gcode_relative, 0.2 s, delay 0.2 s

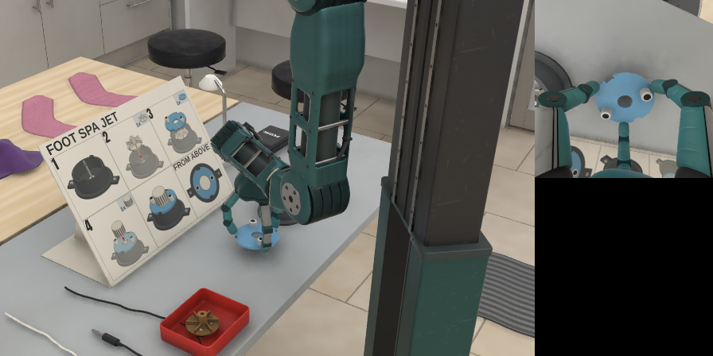R 129 -283 43, 0 0 -100, 80 61 0, 86, tips 0 -49 153, 46 26 152, -45 26 152. Base. Camera 307 983 899, -13 -86 -50, -99 14 2

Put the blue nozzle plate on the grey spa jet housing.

G91 G1 X-7.7 Y-14.7 Z17.9 A-0.1 B0.0 C-5.0 S71.5
